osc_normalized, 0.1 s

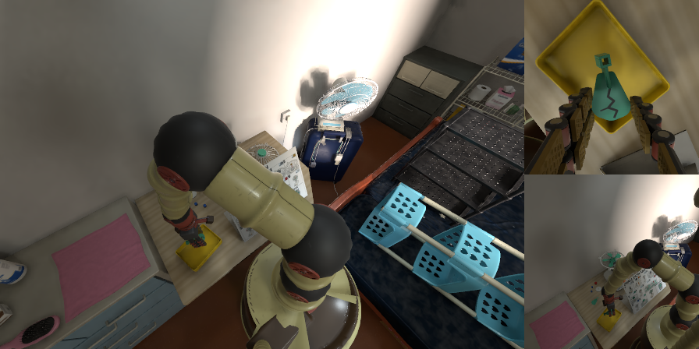R 415 172 110, 1 -2 -100, 89 -45 2, 43. Base. Camera 32 148 965, 45 -37 -81, -64 -77 0

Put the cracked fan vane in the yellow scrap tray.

[-0.003, 0.001, -0.047, 0.001, 0.004, 0.022, 0.50, 0.000, 0.000, 0.000]
